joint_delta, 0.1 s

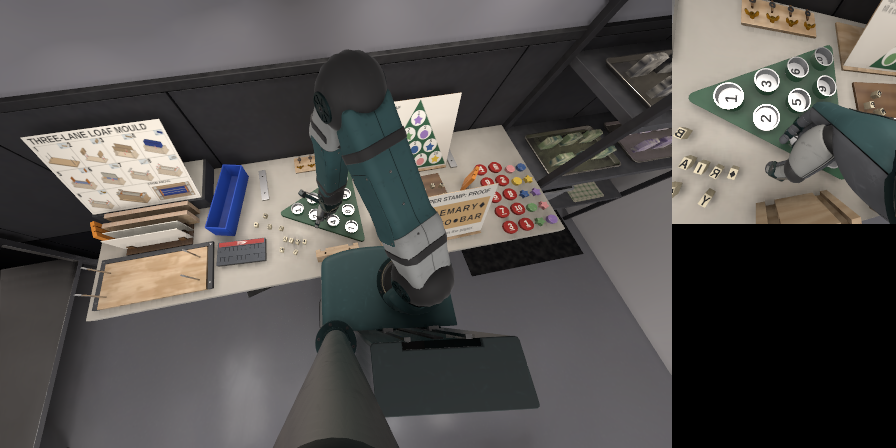R joints -32 43 134 -4 66, 333 217 89, -41 39 -82, 73 -40 -55, 21, tips 15 22 124, 15 72 126, 6 43 75. Torso joints 827. Base. Head -3 68. Camera -3 171 893, 37 -2 -93, -5 -100 0

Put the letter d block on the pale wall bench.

R595495522455424500t500500500i500499500m500500500 B500500500
